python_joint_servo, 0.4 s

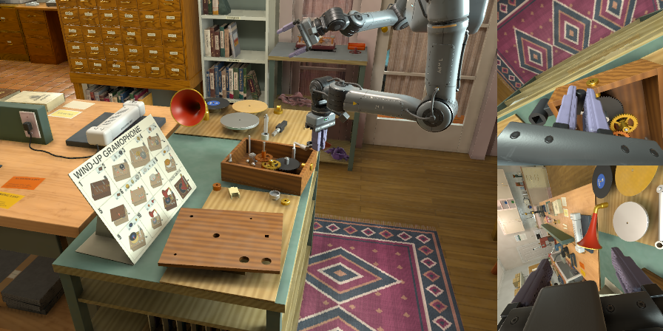R joints 1 54 -33 132 18 -58 131, 505 -258 391, 88 -2 -47, -47 -7 -88, 94. L joints -12 2 -19 106 -25 -94 5, 323 102 131, 0 0 -100, 62 78 0, 15. Torso joints 700. Base. Camera 239 1460 798, 21 -85 -49, -97 -24 -1
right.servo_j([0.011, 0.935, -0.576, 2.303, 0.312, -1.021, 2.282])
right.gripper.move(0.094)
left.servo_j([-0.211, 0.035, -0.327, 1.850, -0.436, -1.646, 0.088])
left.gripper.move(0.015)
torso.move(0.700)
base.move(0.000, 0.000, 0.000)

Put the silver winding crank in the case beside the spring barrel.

right.servo_j([0.012, 0.935, -0.578, 2.303, 0.316, -1.021, 2.278])
left.servo_j([-0.320, 0.192, -0.508, 1.923, -0.214, -1.549, 0.507])
left.gripper.move(0.000)
